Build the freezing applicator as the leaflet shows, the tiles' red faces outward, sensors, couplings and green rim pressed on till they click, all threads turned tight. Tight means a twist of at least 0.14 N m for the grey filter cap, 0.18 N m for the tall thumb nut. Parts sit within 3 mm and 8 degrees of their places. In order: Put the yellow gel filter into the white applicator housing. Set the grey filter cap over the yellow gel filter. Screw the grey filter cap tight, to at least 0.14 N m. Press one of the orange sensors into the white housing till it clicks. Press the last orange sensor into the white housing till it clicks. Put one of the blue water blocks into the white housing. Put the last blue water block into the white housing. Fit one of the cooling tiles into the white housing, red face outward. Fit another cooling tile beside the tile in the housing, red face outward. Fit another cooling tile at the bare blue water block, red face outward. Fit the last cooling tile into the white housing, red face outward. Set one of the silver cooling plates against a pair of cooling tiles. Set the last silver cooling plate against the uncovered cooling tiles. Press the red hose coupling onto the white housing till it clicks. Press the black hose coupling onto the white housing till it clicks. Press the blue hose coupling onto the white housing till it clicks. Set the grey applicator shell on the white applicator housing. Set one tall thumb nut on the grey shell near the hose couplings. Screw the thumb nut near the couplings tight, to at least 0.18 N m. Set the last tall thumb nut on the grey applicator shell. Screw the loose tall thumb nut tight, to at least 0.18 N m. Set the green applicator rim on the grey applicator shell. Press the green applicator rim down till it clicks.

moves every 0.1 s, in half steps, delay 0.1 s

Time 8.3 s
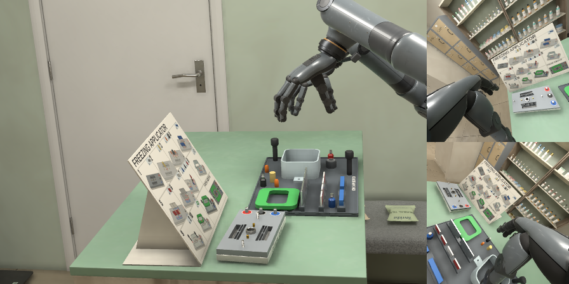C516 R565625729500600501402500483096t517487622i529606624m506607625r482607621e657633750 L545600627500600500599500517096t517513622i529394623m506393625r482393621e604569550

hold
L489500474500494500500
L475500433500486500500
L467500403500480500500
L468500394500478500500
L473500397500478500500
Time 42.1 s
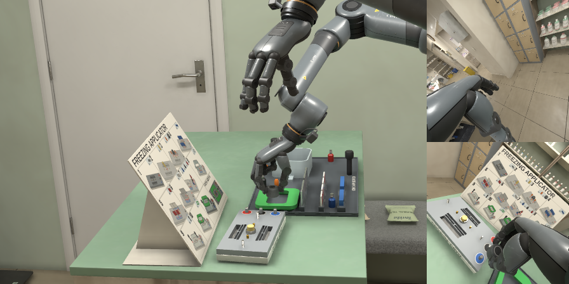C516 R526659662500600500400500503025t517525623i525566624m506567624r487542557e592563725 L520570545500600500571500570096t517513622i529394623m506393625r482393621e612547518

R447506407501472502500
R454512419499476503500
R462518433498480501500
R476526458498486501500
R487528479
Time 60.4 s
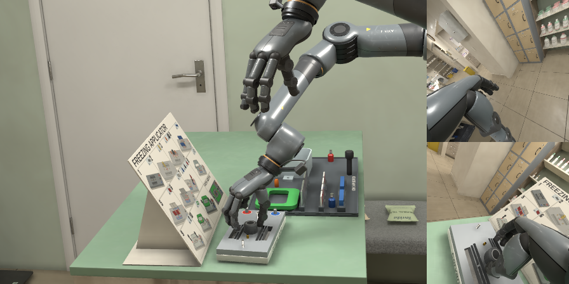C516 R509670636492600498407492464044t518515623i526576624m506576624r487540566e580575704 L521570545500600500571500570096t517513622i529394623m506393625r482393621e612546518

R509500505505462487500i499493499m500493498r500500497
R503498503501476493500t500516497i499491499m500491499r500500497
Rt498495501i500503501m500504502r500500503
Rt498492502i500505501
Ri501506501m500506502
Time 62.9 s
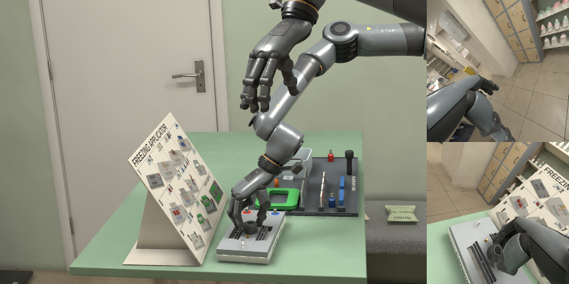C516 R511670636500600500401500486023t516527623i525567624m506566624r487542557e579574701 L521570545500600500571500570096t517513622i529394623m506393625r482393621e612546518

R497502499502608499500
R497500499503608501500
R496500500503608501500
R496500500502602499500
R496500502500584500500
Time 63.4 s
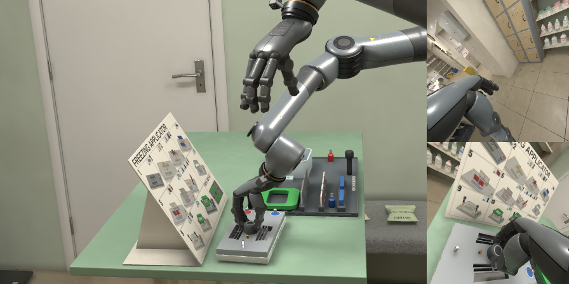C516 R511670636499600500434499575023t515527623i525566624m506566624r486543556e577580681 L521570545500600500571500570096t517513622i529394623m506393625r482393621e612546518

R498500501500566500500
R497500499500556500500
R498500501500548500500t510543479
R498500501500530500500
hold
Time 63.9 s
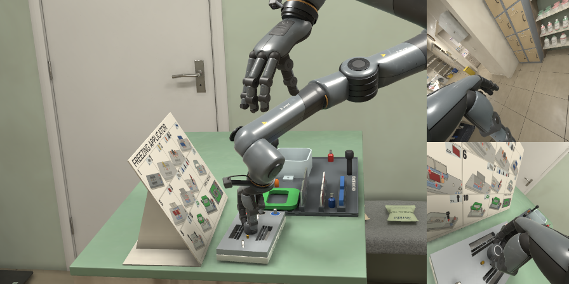C516 R510670636499600501483499599023t515527623i525566624m506566624r486543556e583591660 L521570545500600500571500570096t517513622i529394623m506393625r482393621e612546518

hold
R498500501
hold
hold
R497498499t506532488i499484495m500484494
Rt502510498i500495499m500495499
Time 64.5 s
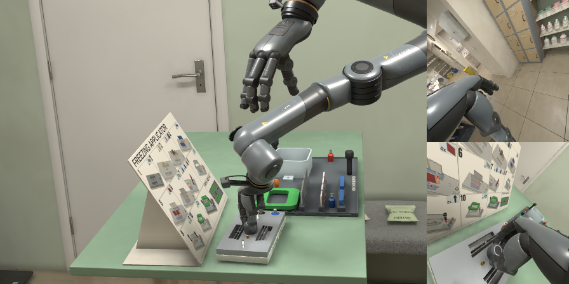C516 R510670636499600501485499599023t516527623i525566624m506566624r486543556e584592657 L521570545500600500571500570096t517513622i529394623m506393625r482393621e612546518

R497496499499494498500t500499500i500501500m500501500
R497498499499484498500t500499500i500501500
R497498499498462501500t500499499i500501499m500501499
R500500500498442501500t500499500i500502500m500501500
R503500501499432498500t501493500i501506500m500505499r500499502
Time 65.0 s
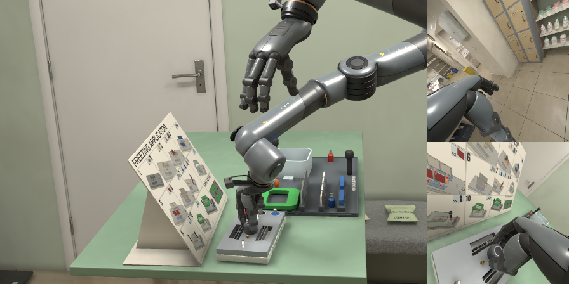C516 R510670636499600501471499596028t515524623i525568624m506570625r486543556e581589664 L520570545500600500571500570096t517513622i529394623m506393625r482393621e612546518

R504500500501420497500i500505500m500506499r500499505
R504500500499406498500t501497500i500502500m500503500r500499505
R504500500499396498500r500499505
R504500500499396498500t500502500m500499500r500499505
R503500503499396498500m500499500r500499504
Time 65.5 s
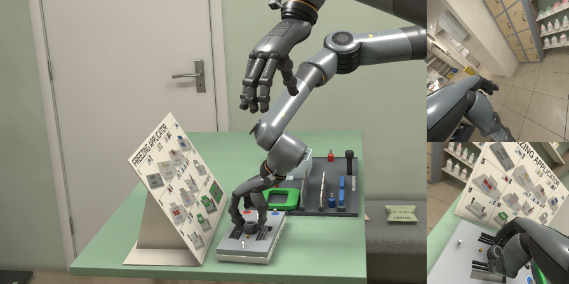C516 R511670636499600501411499546038t516519623i526573624m506574625r487541562e577577687 L520570545500600500571500570096t517513622i529394623m506393625r482393621e612546518

R503500503497398499500t500501500r500499503
R501500502497414499500e512498556 Le500502500
R499500503498432501500r500500501
R498500501498444501500
R498500501497452499500
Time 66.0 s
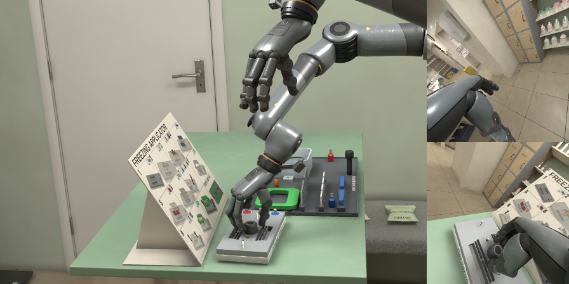C516 R512670636500600501406500465036t516520623i526573624m506573625r487540566e580574703 L520570545500600500571500570096t517513622i529394623m506393625r482393621e612547518

R494498502497470499500
R497500503
hold
hold
hold
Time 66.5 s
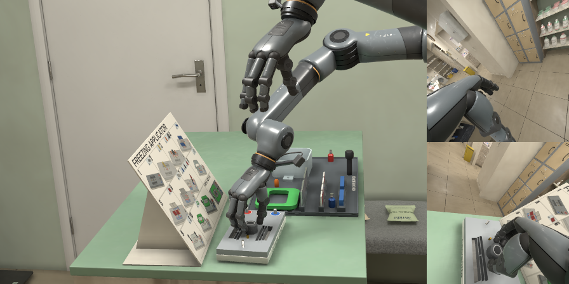C516 R511670636500600500417500444036t516520623i526573624m506573625r487540567e582580708 L520570546500600500571500570096t517513622i529394623m506393625r482393621e612547518

Rm500499500
Rt500505500i500496500m500495500
R500502500m500495500
Ri500496500m500495500
Rt500501500i500496500m500495500
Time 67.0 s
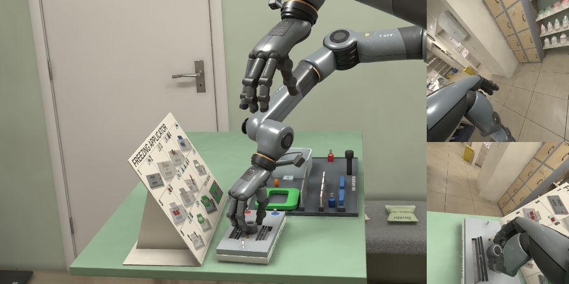C516 R511670636500600500417500444030t516523623i526570624m506569625r487540567e582580708 L520570545500600500571500570096t517513622i529394623m506393625r482393621e612547518

Rt501500500i500501500m500499500
Rt502517496i499493498m500493497r500500499
Rt504533488i499485495m500485493r500500497
Rt505544480i498478493m500479490
Rt505542480r500500497
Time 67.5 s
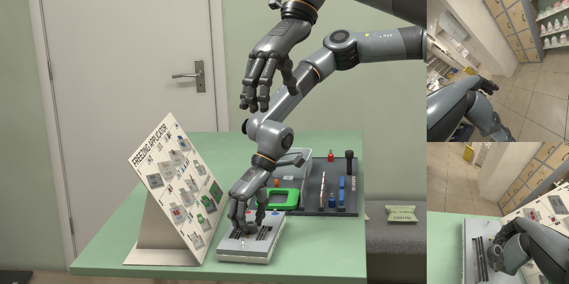C516 R511670636500600500417500444024t517526623i525567624m506567624r487540565e582580708 L520570545500600500571500570096t517513622i529394623m506393625r482393621e612547518

Rt505539482r500500497
Rt504533487i499484495m500482493r500500497
Rt504530489i499485496m500484494r500500497
Ri499485495r500500497 L500500500
R500500500500504500500
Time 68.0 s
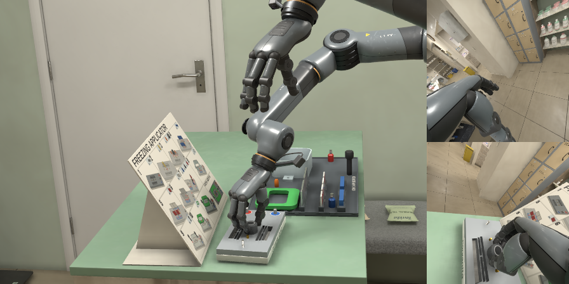C516 R512670636500600500417500444024t517527623i525567625m506567625r487540560e582580708 L520570545500600500571500570096t517513622i529394623m506393625r482393621e612547518

R500502500500522500500r500501498
R502502499502542499500e489470472
R500504500502556499500
R499502498502568499500t504531488i499484495m500483493r500501499
R500502500500576500500t505536485i499482494m500481492
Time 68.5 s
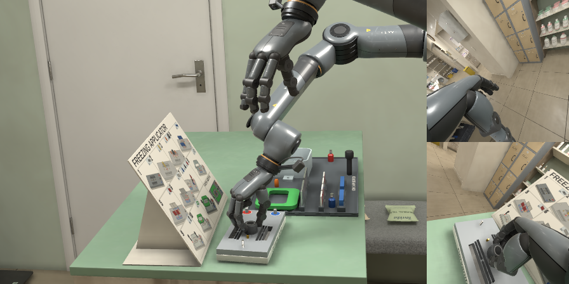C516 R511670636500600500403500474024t516527623i525567624m506567625r487541558e580575703 L521570545500600500571500570096t517513622i529394623m506393625r482393621e612547518

R500502500500578500500t506540482i498480493m500479490r500501499
R498502501502568499500t508542480i498479492m500477489r500501499
R500502500502540499500
Rt511542480i498481493
Rt513542480
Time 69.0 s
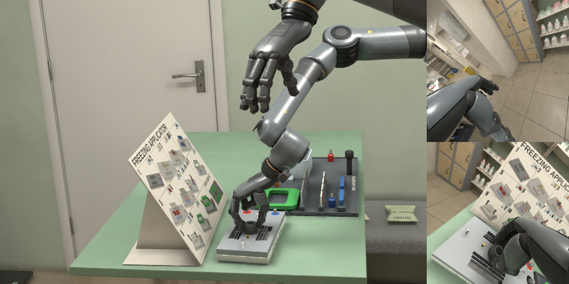C516 R511670635500600500404500527023t511527623i525565624m506568625r486543556e578575692 L520570545500600500571500570096t517513622i529394623m506393625r482393621e612547518

hold
R501500502500512500500
R501502502500540500500
R501502502502558499500
R501500502502540499500t513542479
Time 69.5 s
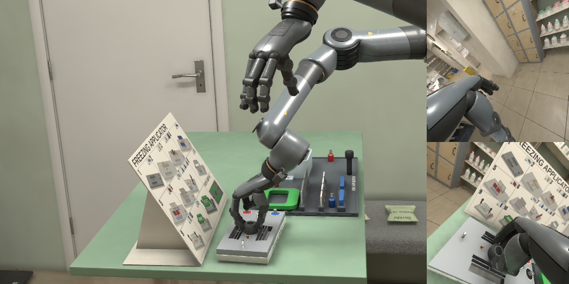C516 R511670636499600500410500544023t512527623i525565624m506567625r486543556e577576689 L520570545500600500571500570096t517513622i529394623m506393625r482393621e612547518

hold
Rt516542480
hold
R502500504500508500500t517542479
R501500502500526500500
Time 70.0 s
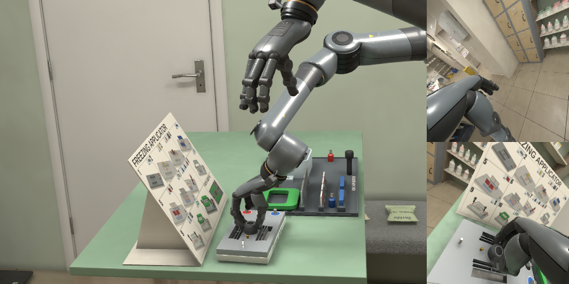C516 R511670635499600500416499553022t510527623i525565624m506567625r486543556e577577685 L520570545500600500571500570096t517513622i529394623m506393625r482393621e612547518

R501500502500536500500
R501500502500526500500
R503500503t519542479
hold
Rt521543479
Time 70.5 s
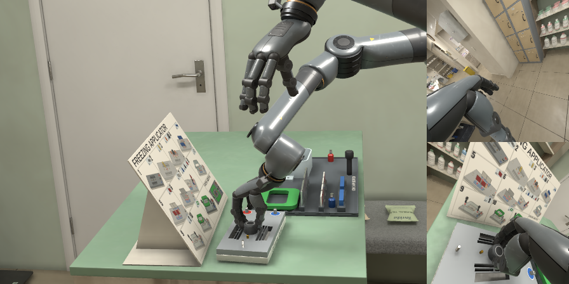C516 R510670635499600501425499567022t509527622i525564624m506568625r486543556e577579681 L520570545500600500571500570096t517513622i529394623m506393625r482393621e612547518

R503500503t515530490i499488496m500484494
R503498503t503507499i500497499m500496499
R503498503499502498500t498500500i500501500m500501500
R503498503t499499499i500501500m500501500
Rt500499499i500502500m500501499
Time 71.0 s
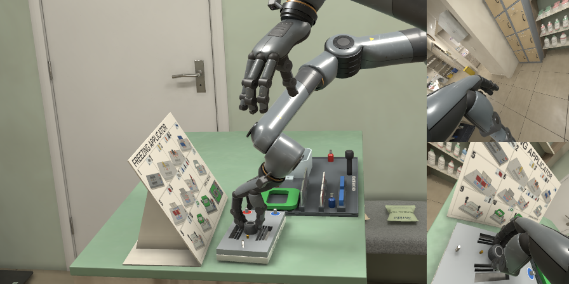C516 R510670635500600500425500567026t509525623i525566624m506570625r486543556e577579681 L520570545500600500571500570096t517513622i529394623m506393625r482393621e612547518

R503498503500502500500t500499500i500502500m500502500
Rt502493500i501506500m500506500r500499502
R501498497t505491501i501511500m500508500r500498506 L502500499
R498492496t506493501m500505500r500497507
R498476496t505498501i500503501m500501500r500498506
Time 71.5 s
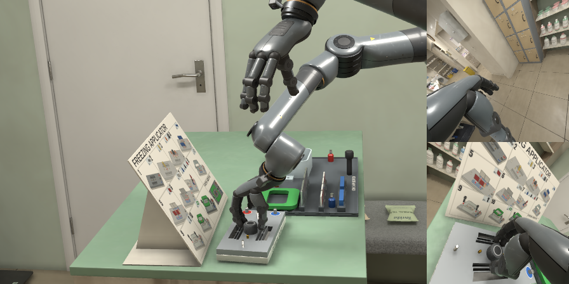C516 R511670636500600500426500567042t512517623i526576624m506576625r487541560e577579681 L520570545500600500571500570096t517513622i529394623m506393625r482393621e612547518

R502464506i500499500r500500504
R509464527500504500500i500498500r500500503
R514472550500510500500
R519482579500514500500r500500501
R524490596500518500500
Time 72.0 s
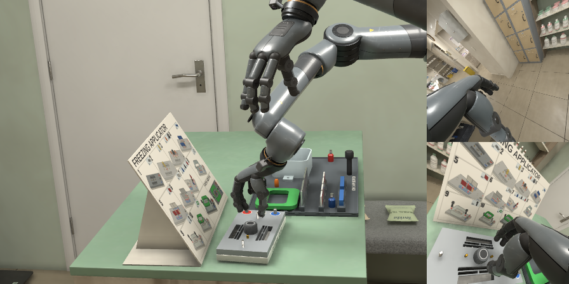C516 R513662643499600500429499571043t516517624i526577625m506576625r487540566e577573687 L521570545500600500571500570096t517513622i529394623m506393625r482393621e612547518

R526496606500520500500t501500500 L499500503
R528498605499520498500
R528500605501520497500
R528500605502520499500
R528500601502520499500
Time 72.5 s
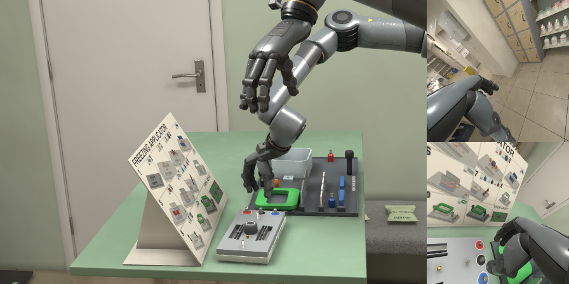C516 R520661671499600500443499582043t517517624i526576625m506576625r487540566e582567707 L520570545500600500571500570096t517513622i529394623m506393625r482393621e612547518

R529500603499520498500
R527500603499520498500
R528500605502520499500
R527500603502518499500
R526502602500518500500
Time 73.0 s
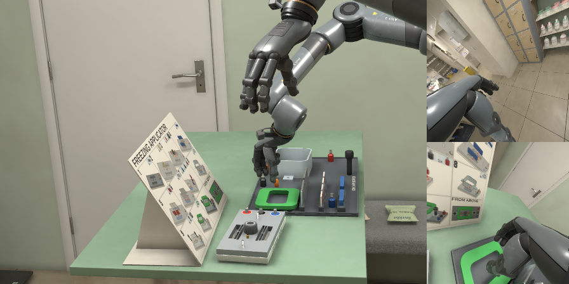C516 R528661699499600500459499591043t517517624i526576625m506576625r487540566e591564724 L520570545500600500571500570096t517513622i529394623m506393625r482393621e612547518

R526508602500520500500
R525514593500518500500
R522520580500514500500
R516528560502512499500
R511532537502508499500
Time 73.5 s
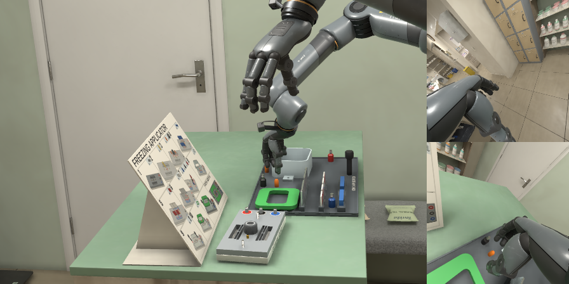C516 R534665723499600500474500597043t517517624i526576625m506576625r487540566e601564735 L520570545500600500571500570096t517513622i529394623m506393625r482393621e612547518

R504530516 L499500498
R500518504
hold
hold
hold
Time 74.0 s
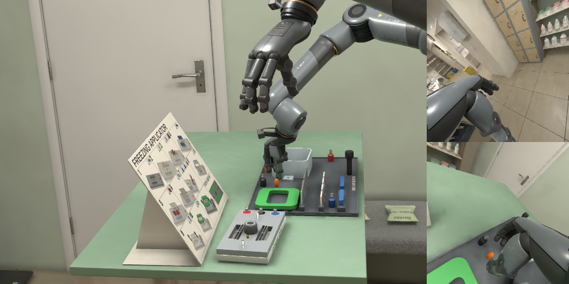C516 R535670727500600501476499597043t517517624i526576625m506576625r487540566e601567736 L520570545500600500571500570096t517513622i529394623m506393625r482393621e612547518

hold
R502516499t500504500i500496500m500496500
R502530499t500505500i500495500m500495500
R502532499t500505500i500495500m500495500
R499524498t500505500i500495500m500495500
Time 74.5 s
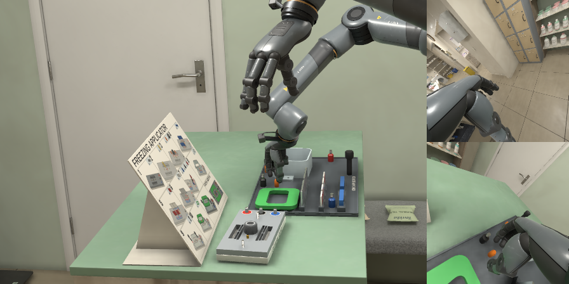C516 R535674727500600501476499597036t517520624i526573625m506572625r487540566e600568735 L520570545500600500571500570096t517513622i529394623m506393625r482393621e612547518

R500512500t500504500
Rt500509498i500496499m500495498r500500499
Rt500502500i500499500m500499500r500500501
Rt500506498i500497499m500497499r500500499
Rt500499501i500499501m500499501r500500501
Rt500502501i500497501m500496501
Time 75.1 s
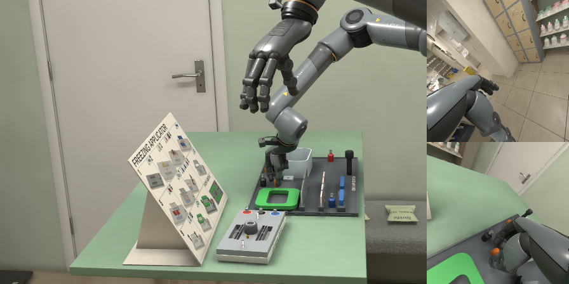C516 R535676727500600501476499597023t517528623i525567624m506567624r487540566e599570735 L520570545500600500571500570096t517513622i529394623m506393625r482393621e612547518

Rt500501501i500497501m500496501
Rt500504500i499494500m500495500
Rt500505500i499493500m500494500
Rt500505500i499493500m500494500
Rt500505500i499493500m500494500
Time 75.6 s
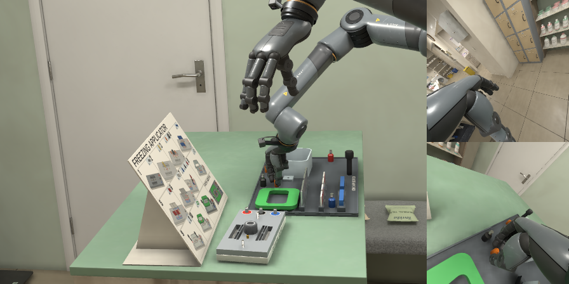C516 R535676727500600501476499597012t517532624i525561625m506560625r487540567e599570735 L520570545500600500571500570096t517513622i529394623m506393625r482393621e612547518

Rt500505500i499493500m500494500
Rt500503499i500497499m500498499
Rt501508497i500496497m500496497r500500498
Rt501514495i500494497m500494496r500500497
Rt501515495i499493497r500500497
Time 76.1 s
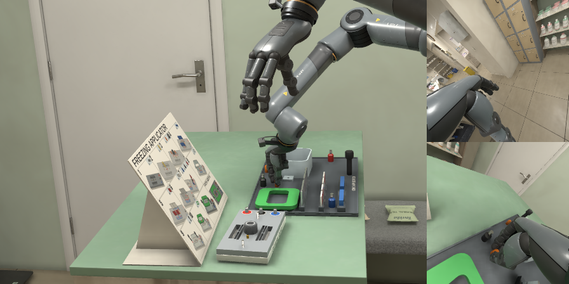C516 R535676727500600501476499597005t517534624i524555625m506556625r487540567e599570735 L520570545500600500571500570096t517513622i529394623m506393625r482393621e612547518

Ri499492497m500493497r500500497
Rr500500497
Rr500500497
Rr500500497
hold
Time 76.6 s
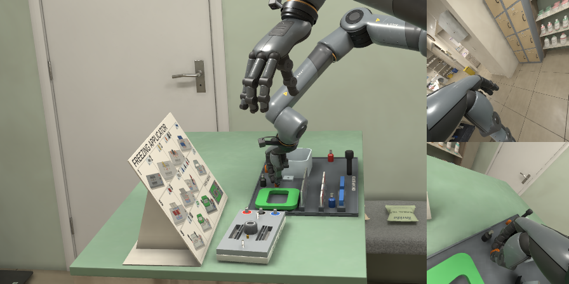C516 R535676727500600501476499597003t517536623i524555625m506555625r487540562e599570735 L520570545500600500571500570096t517513622i529394623m506393625r482393621e612547518

Rr500501497
R500492500
R499480498
R497456486500498500500r500501499
R492440469500492500500
